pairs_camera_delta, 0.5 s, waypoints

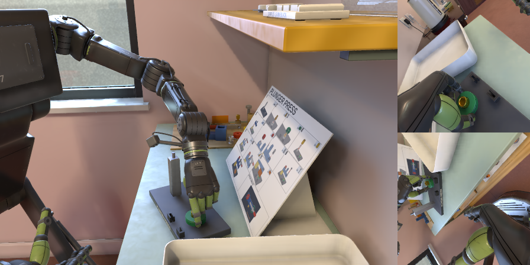R -259 197 613, 5 -52 85, 47 77 44, 96, tips 15 -12 123, 21 106 124, 4 106 125, -13 107 122, -28 104 102. L -8 201 764, 3 93 37, -16 -36 92, 27, tips 16 -18 124, 14 -76 125, 6 -44 64, -9 -41 57, -21 -40 52. Base. Camera 504, -3 -93 -37

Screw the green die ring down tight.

R: position x=+0 y=+0 z=+0 rotation rx=-0.1 ry=+0.0 rz=+0.0 | L: position x=+0 y=+2 z=+1 rotation rx=+0.1 ry=+15.6 rz=+6.4 grip=-15 thumb thumb_x=+0 thumb_y=-25 thumb_z=-6 index index_x=+4 index_y=+27 index_z=-7 middle middle_x=+0 middle_y=-1 middle_z=-1 ring ring_x=-1 ring_y=-1 ring_z=-1 little little_x=+0 little_y=-1 little_z=-1 | base forward=+0 left=+0 turn_left=+0.0
